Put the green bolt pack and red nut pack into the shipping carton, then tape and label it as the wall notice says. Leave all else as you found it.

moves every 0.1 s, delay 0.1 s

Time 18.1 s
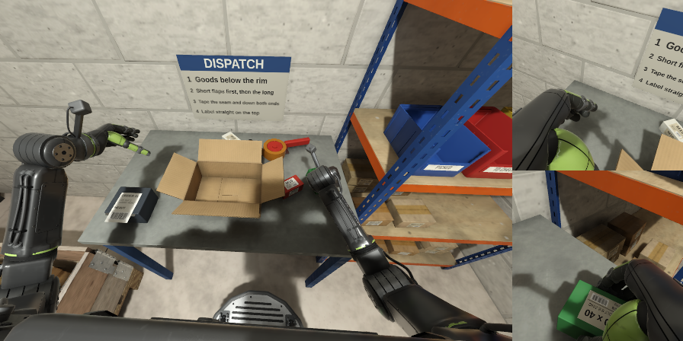C550 R559645368481588544593502537049t515513624i520577625m504577625r487576622l473589609e573621267 L410596362556571543560500420096t515512623i521394624m504394625r487393622l472396602e390607259 E503550

R476443500503478504500e513488513
R472448501504476504500e511488514
R468453501505474503500e509488515
R465460500505473503500e506489514
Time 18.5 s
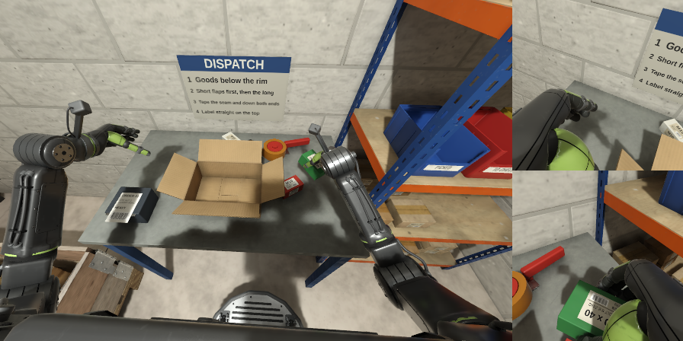C550 R549624368465585540579504561049t515513624i520577625m504577625r487576622l473589609e579616272 L410596362556571543560500420096t515512623i521394624m504394625r487393622l472396602e390607259 E503550

R463467499505473503500e504489513
R461476498505473502500e502491512
R459483497505473501500e500492511
R458491495505473500500e497494510
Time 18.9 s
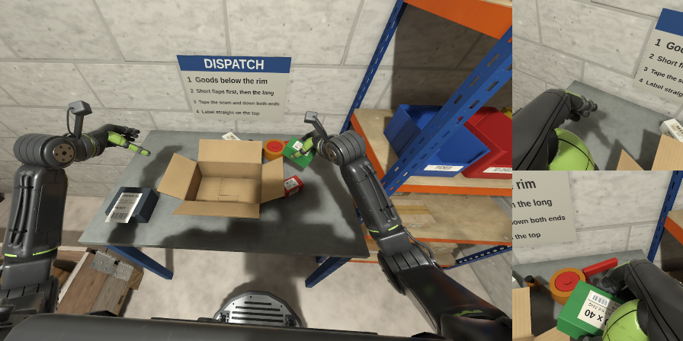C550 R530608368446580527544500590049t515513624i520577625m504577625r487576622l473589609e581612278 L410596362556571543560500420096t515512623i521394624m504394625r487393622l472396602e390607259 E503550

R457496494505473500500e495494510
R455504492504473499500e493495510
R455508491504474498500e491495511
R456515489504473497500
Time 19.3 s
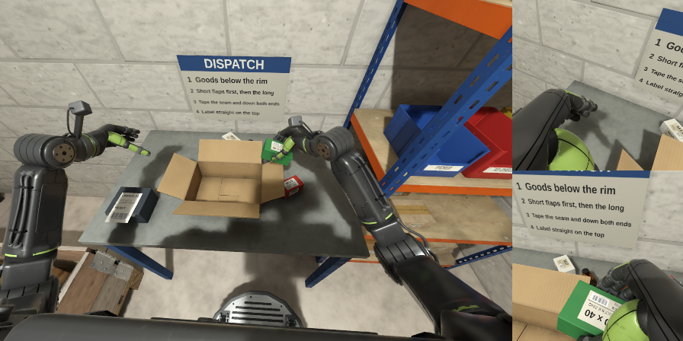C550 R511608365440579508505493600049t515513624i520577625m504577625r487576622l473589609e579610282 L410596362556571543560500420096t515512623i521394624m504394625r487393622l472396602e390607259 E503550

R457520488503473496500
R460526487502474495500
R462532486502473495500
R466539486501473494500
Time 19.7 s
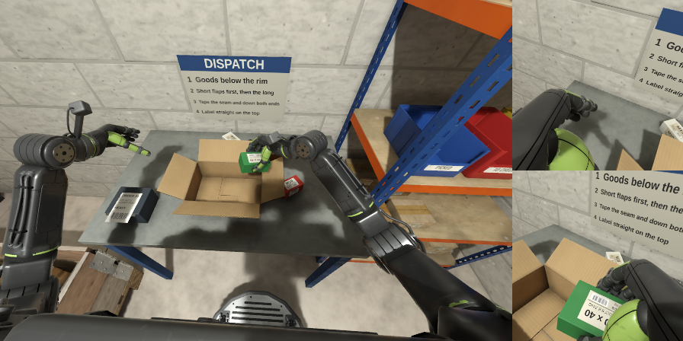C550 R492617359445583488465490593049t515513624i520577625m504577625r487576622l473589609e573607287 L410596362556571543560500420096t515512623i521394624m504394625r487393622l472396602e390607259 E503550

R470543486500474494500
R477547488499476494500
R483547490499478495500
R491540493500482496500
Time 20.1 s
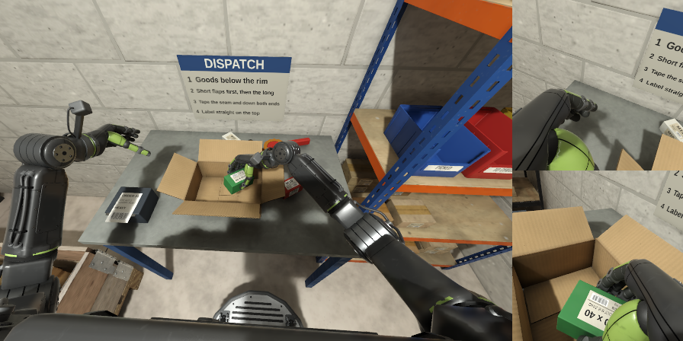C550 R480634354459586472435493575049t515513624i520577625m504577625r487576622l473589609e562605292 L410596362556571543560500420096t515512623i521394624m504394625r487393622l472396602e391607259 E503550

R496530494500487497500
R499521496500491497500
R500515497500494498500t501523496i501488498m500493498r500497500
R500507498t500508500i500496500m500498500r500499500
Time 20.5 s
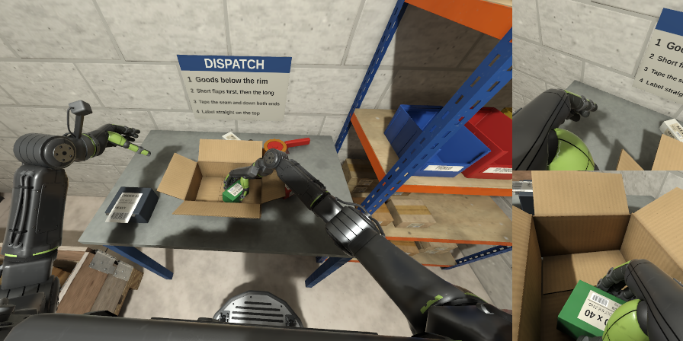C550 R477652351472588461417499556049t515513624i520577625m504577625r487576622l473589609e552603295 L410596362556571543560500420096t515512623i521394624m504394625r487393622l472396602e391607259 E503550

R501501499t500499500i500501500m500501500r500501500l500501500
Rt500497500i499503500m500504500r500504500l500503499
Rt500496500i500505500m500505500r500506500l500505498
Rt500493500i500509500m500509500r500510500l500506498
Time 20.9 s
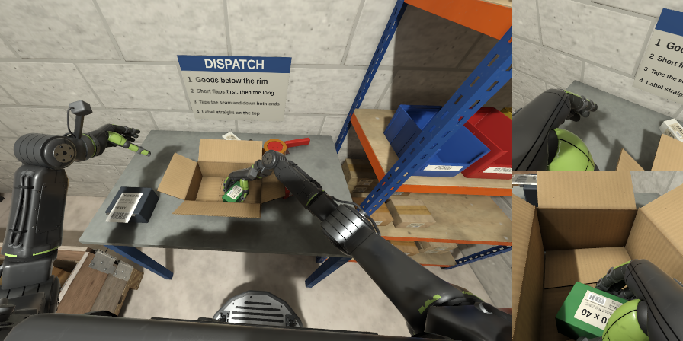C550 R476654351474588461416499554053t515511625i520580625m504579625r487578622l473590609e550602295 L410596362556571543560500420096t515512623i521394624m504394625r487393622l472396602e391607259 E503550

Rt500496500i501506500m500507500l500502499
Rt500499500m500504500l500498501
Rr500501500l500495502
hold
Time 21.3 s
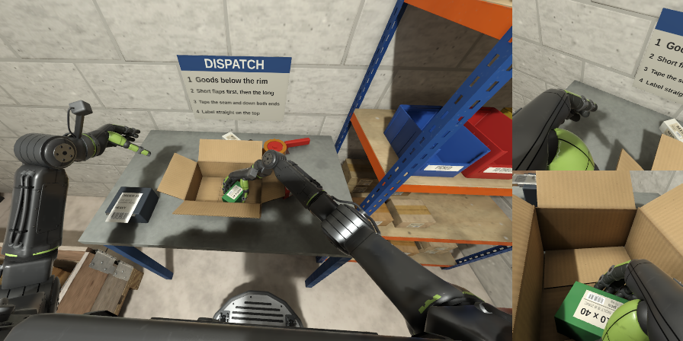C550 R476654351474588461416499554066t515506625i521587625m503587625r487587622l473594608e550602295 L410596362556571543560500420096t515512623i521394624m504394625r487393622l472396602e391607259 E503550

hold
R503479501502507500500t500492500i500509500m501508500r500508500l500506497e519501499 L499502501500503499500t500489501i500511501m500512500r500512500l500509504
R506457503504516500500e535504496 L496506503500507497500
R518447507506522500500e542504493 L495508504501510496500t500487501i500513500m500512500r500511500l500507503
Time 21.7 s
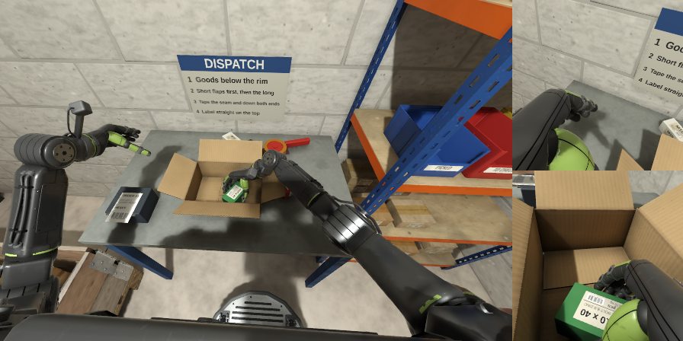C550 R477651351473589463418499558069t515504625i521589626m504589626r487589622l473591609e554603295 L410597363558570542559499419096t515509624i521398625m504397625r488396622l472398604e391607259 E503550

R530447511506526501500 L495510504501511495500t500488500i500511500m500512500r500512500l501508503
R542452516506526502500 L494511505501512494500t500488500i500512500m500512500r500512500l501519503
R549460518505523502500 L494511506502513493500t500489500i500512500m500512500r500512500l500519502
R555467518503519501500 L495512506502514493500t500489500i500512500m500512500r500512500
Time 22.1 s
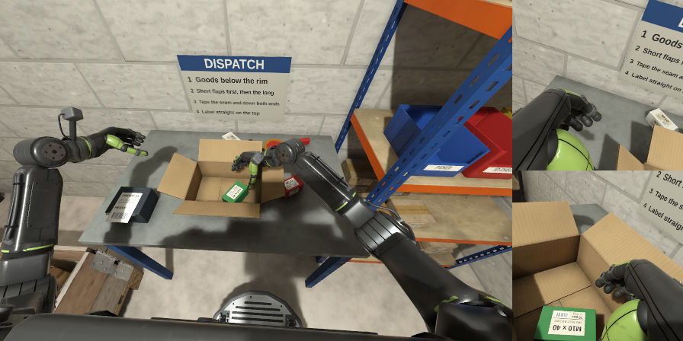C550 R485632356463591480440493580082t515498625i521595625m504595625r487595622l473593608e572604292 L408601365567566533547497412067t515494625i521413625m504412625r488411622l472409608e390606260 E503550

R557471518502515501500 L496513505502514493500t500490500i500505500m500507500r500510500l500504500
R559474517500512502500 L497512505502513493500t500493500i500505500m500505500r500505500
R561478515499509502500 L497512505502513493500t500498500i500503500m500503500r500503500
R561491510496503501500 L498512505503513493500t500499500m500502500
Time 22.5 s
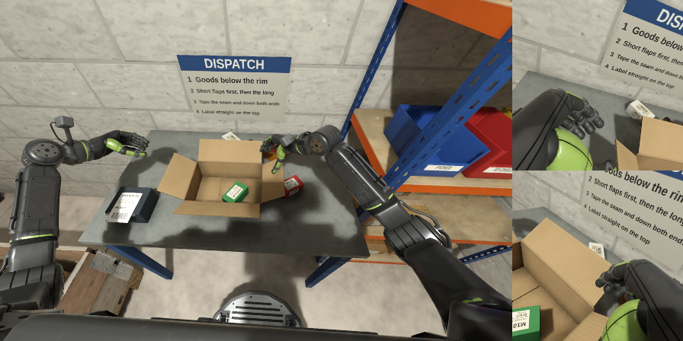C550 R512617366458591496466488593082t515498625i521595625m504595625r487595622l473593608e586601288 L406607367581556518525495403040t515481625i521425625m504425625r488426622l472425609e391605266 E503550

R558508505494497501500 L499511505503512493500t501489498i500507499m500504499
R539532498493491501500 L499510504502511493500t500499500i500501500m500501500
R517552491493487500500 L499509504502510494500i500499500
R501555488495488500500 L500507503502509495500
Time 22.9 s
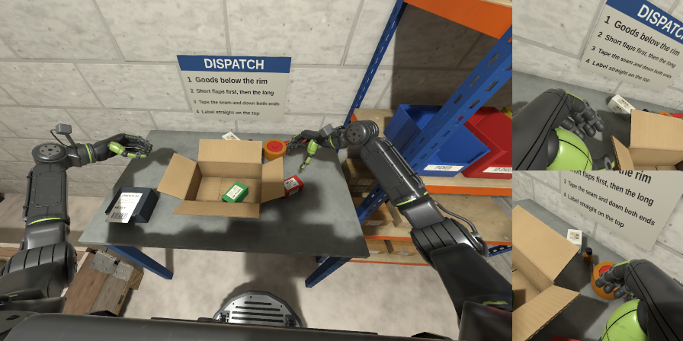C550 R533618369457590491466493594082t515498625i521595625m504595625r487595622l473593608e595597284 L405611369588548506508497400030t516475624i521431625m504428625r488427622l472425609e393602275 E503550

R496545490497492500500 L501505501502507496500
R497526494499496500500 L501502500502504498500
R499508497
L501498498500500500500
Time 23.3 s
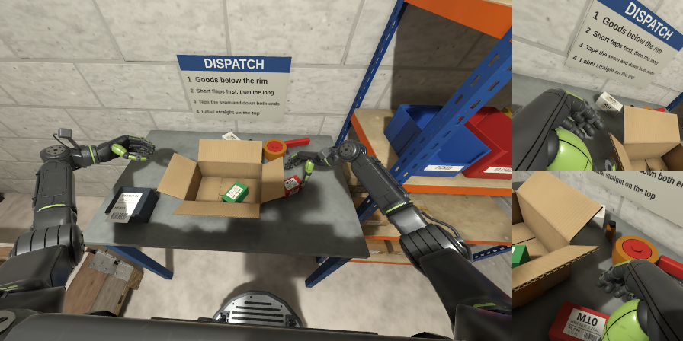C550 R534640364459588477452500588082t515498625i521595625m504595625r487595622l473593608e591602283 L405614370591541496495500400036t515479625i521428625m504428625r488427622l472425609e395598282 E503550

hold
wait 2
L501498499
L501497498
hold
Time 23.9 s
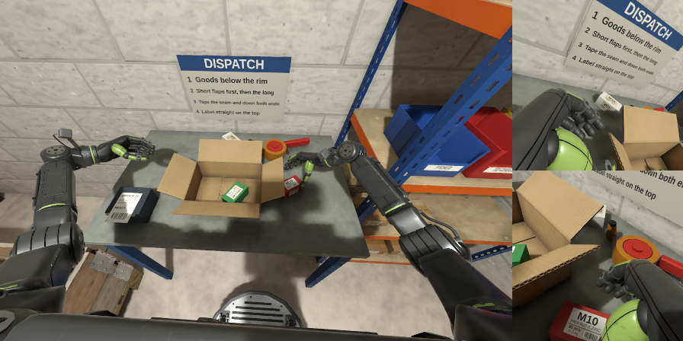C550 R534640364459588478452500588082t515498625i521595625m504595625r487595622l473593608e591602283 L405614370591541495495500400036t515479625i521428625m504428625r488427622l473425609e395598282 E503550

hold
L502498499
hold
R499505498
R496517495499499500500
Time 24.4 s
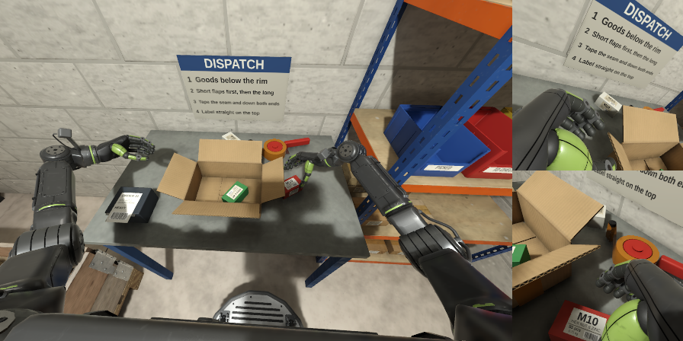C550 R534640364459588478452500588082t515498625i521595625m504595625r487595622l473593608e591602283 L405614370591541496495500400036t515479625i521428625m504428625r488427622l472425609e395598282 E503550

R494526493
R494528493500499500500
R495525494t500501500i500499500r500498500l499501500
R496520496t500510501i500494501m500497500
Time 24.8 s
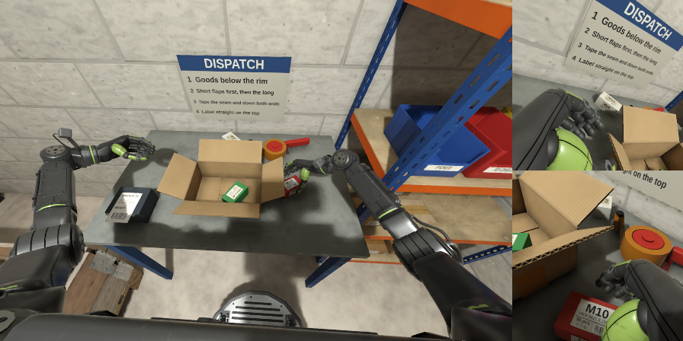C550 R532650362459588476450501587082t515498625i521595625m504595625r487595622l473593608e588605282 L405614370591541496495500400036t515479625i521428625m504428625r488427622l472425609e395598282 E503550

R498513497t500502500i500498500m500499500
R499506498t500512501i500493501m500496500
Rt500514500i500492500m500495500
Rt500509500i500495500m500496500
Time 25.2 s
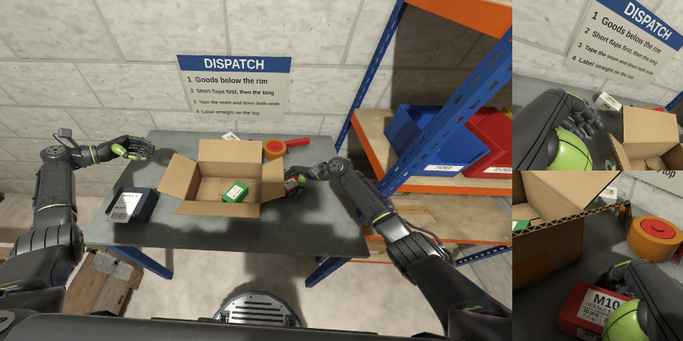C550 R530656361459588476450500587073t515504625i521591626m504593625r487593622l472594607e585607281 L405614370591541496495500400036t515479625i521428625m504428625r488427622l472425609e395598282 E503550

Rt500506499i500496500m500496500r500492500l500499500
Rt500507498i500494499m500494499r500488500
Rt500510498i500492499m500493499r500489500l500496502
Rt501512498i500491499m500491499r500491500l500495502
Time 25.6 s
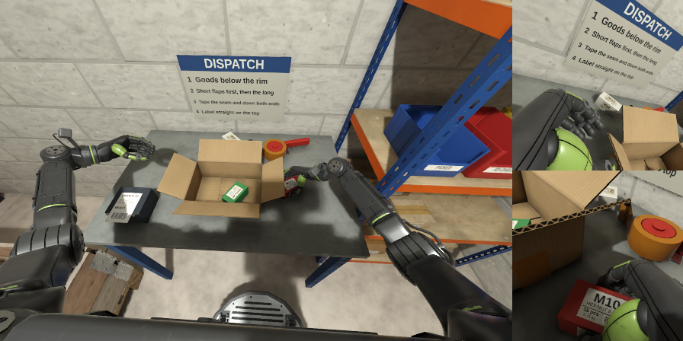C550 R530657361459588476450501587055t515515625i521583626m504586625r487586622l472593608e585607281 L405614370591541496495500400036t515479625i521428625m504428625r488427622l473425609e395598282 E503550

Rt501515498i500489499m500492500r500493500
Rt501517497i500488499m500493500r500498500l500498500
Rt500520497i500488499r500498500l501501500
Rt500521496m500494499l501500500
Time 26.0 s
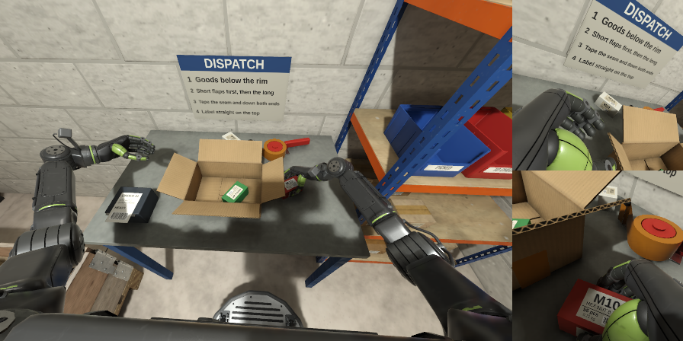C550 R530657361459588476450500587050t516515625i521580625m504580625r487580622l472588609e585607281 L405614370591541496495500400036t515479625i521428625m504428625r488427622l472425609e395598282 E503550

Rt500522495i500488498l500498500
R501497500t501523495i500487498l500499500
Rt501524495i500486498m500493499r501497499
Rt501525494l500499500
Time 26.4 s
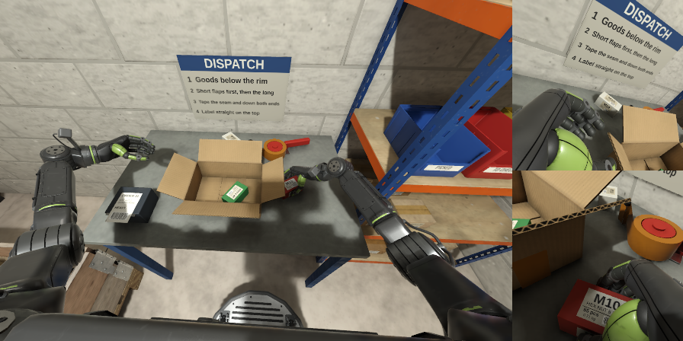C550 R530657361459588476450500587049t515516624i521580625m504580625r487580622l473588609e585607281 L405614370591541496495500400036t515479625i521428625m504428625r488427622l472425609e395598282 E503550

Rt501527494i499485498m500492499
R501497499
R501496500t502528493m500492498l500499500
R503487510
R504475522500501499500
R504464532
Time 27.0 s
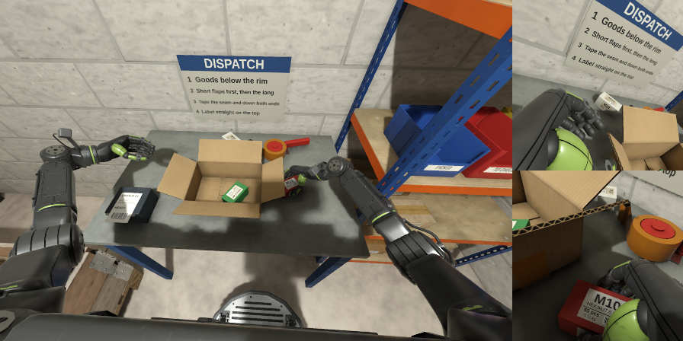C550 R531655363460588476450501587049t515516624i520580625m504580625r488580621l473585609e585607282 L405614370591541496495500400036t515479625i521428625m504428625r488427622l472425609e395598282 E503550

R504457536500501498500
R505453538501502497500
R504452537501502497500
R501452534500503497500
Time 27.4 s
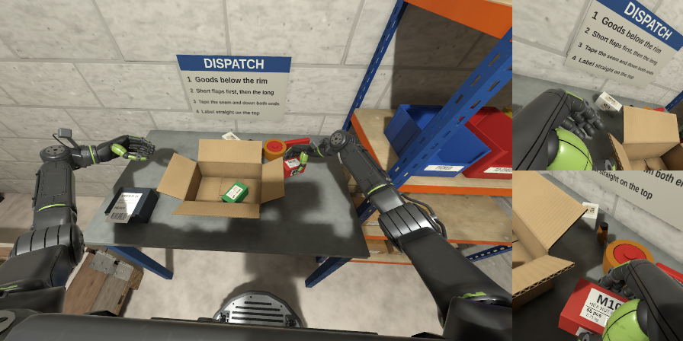C550 R532640378461589477452502588049t515517624i520580625m504580625r488580621l473585609e580595295 L405614370591541496495500400036t515479625i521428625m504428625r488427622l472425609e395598282 E503550

R497449530501503497500
R486450518501504496500
R474453505501504495500
R463463489501504496500e498495503
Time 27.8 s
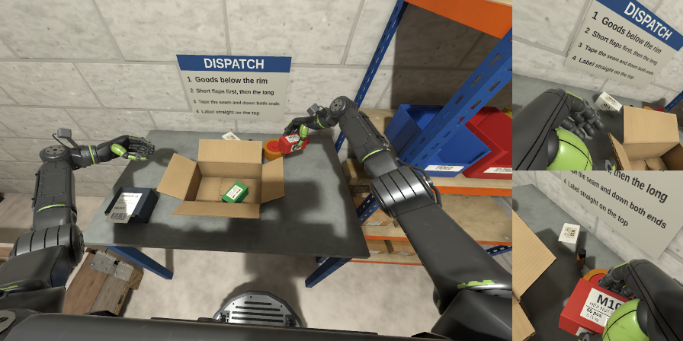C550 R530620391465591478457504590049t515517624i520580625m504581625r488580621l473585609e572580305 L405614370591541496495500400036t515479625i521428625m504428625r488427622l473425609e395598281 E503550

R456474478501503498500e501504498
R453486472i500483498m500491498r499497500l500499500e496510496
R452491471500501500500e490510498
R450496472e486510498
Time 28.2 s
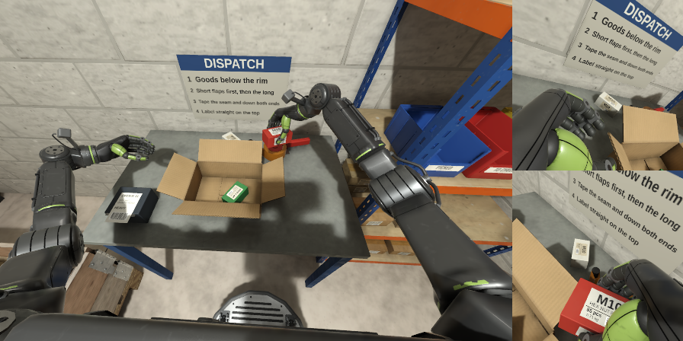C550 R512609384467593481461505592049t515517624i520580626m504581625r488580621l473585609e572581305 L405614370591541496495500400036t515479625i521428625m504428625r488427622l473425609e395598281 E503550

R450499473501500501500e483510499
R450502473501499502500e480510499
R451506474500499502500e476510499
R452511476500499502500e473511498
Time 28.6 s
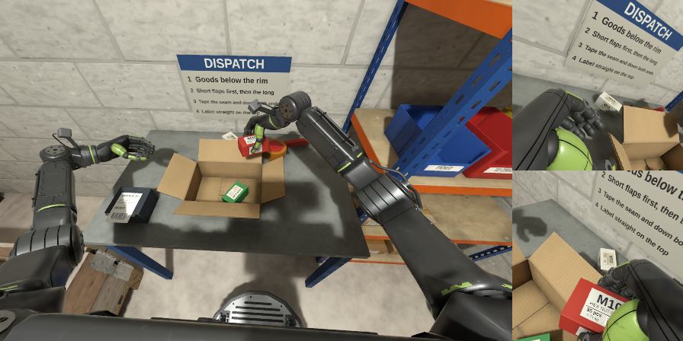C550 R490610372466592481461504592049t515517624i520581626m504581625r487580622l473584609e566586304 L405614370591541495495500400036t515479625i521428625m504428625r488427622l473425609e395598282 E503550

R453516477500499502500e472511496
R455522479500499503500e472512494
R458528481500499503500e475510494
R464536483501498503500e483505497
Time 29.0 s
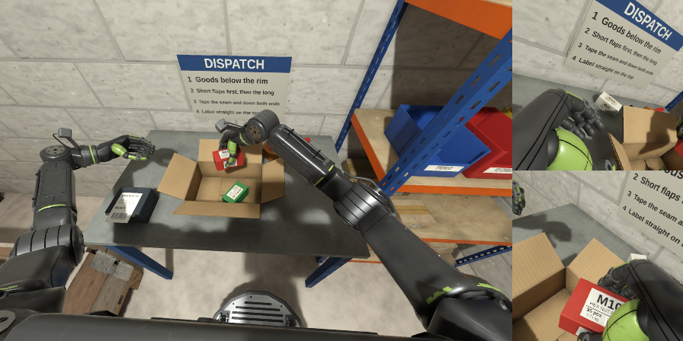C550 R469618363464591480459503591049t515517624i520581626m504581625r487580622l473584609e555592302 L405614370591541496495500400036t515479625i521428625m504428625r488427622l473425609e396598282 E503550

R470540485501498503500t501527493i501483497l500499500e488499500
R480544488500498503500e490498501
R486544491500498503500e490498500
R494539494501499502500e491499500
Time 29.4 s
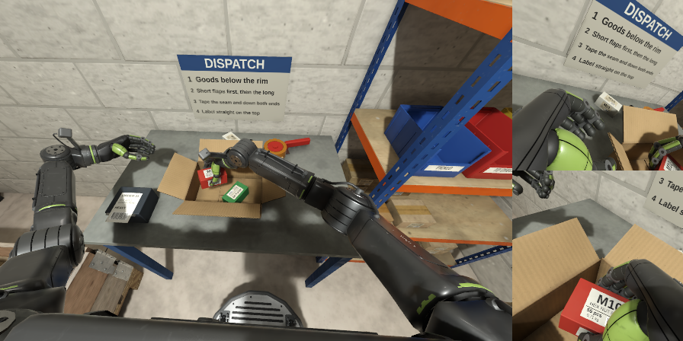C550 R455637357460589479456502590049t515517624i521580626m504580625r487580622l473583609e549593301 L406614370591541496495500400036t515479625i521428625m504428625r488427622l472425609e396598282 E503550

R499530496501499501500e492499500
R501520497e493498500
R501515498500500501500t502522495i500487498m501492498l500499500e493500499
R501508499t501509499i500495499m500497499r500499500e494500499
